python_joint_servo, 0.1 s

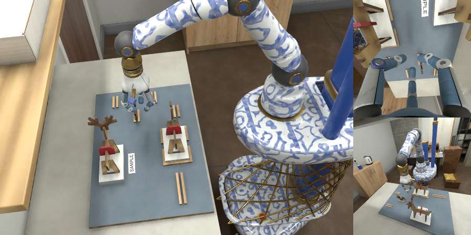R joints -6 27 -8 91 5 63 33, 549 4 1001, 0 1 -100, 80 -60 -1, 29, tips 0 -22 146, 19 11 147, -19 11 147. Torso joints 528. Base. Camera 463 806 1858, -3 -65 -76, -99 10 -6
arm.servo_j([-0.101, 0.479, -0.135, 1.580, 0.085, 1.093, 0.584])
arm.gripper.move(0.029)
arm.move_thumb(0.000, -0.022, 0.146)
arm.move_index(0.019, 0.011, 0.147)
arm.move_middle(-0.019, 0.011, 0.147)
torso.move(0.528)
base.move(0.000, 0.000, 0.000)

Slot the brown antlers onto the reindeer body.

arm.servo_j([0.031, 0.564, -0.075, 1.511, 0.049, 1.072, 0.175])
arm.move_index(0.020, 0.012, 0.147)
arm.move_middle(-0.019, 0.012, 0.147)
